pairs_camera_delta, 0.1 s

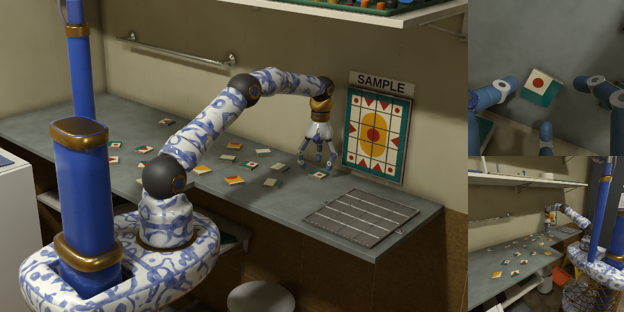R 269 23 1973, -1 93 38, -73 -27 63, 74, tips 0 -45 146, 39 23 147, -39 22 146. Base. Camera 838, 1 -92 -39

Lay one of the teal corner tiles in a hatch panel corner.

position x=+5 y=+0 z=+2 rotation rx=+0.4 ry=+0.2 rz=-0.3 thumb thumb_x=+0 thumb_y=+0 thumb_z=+0 index index_x=+0 index_y=+0 index_z=+0 middle middle_x=-1 middle_y=+0 middle_z=+1 | base forward=+0 left=+0 turn_left=+0.0
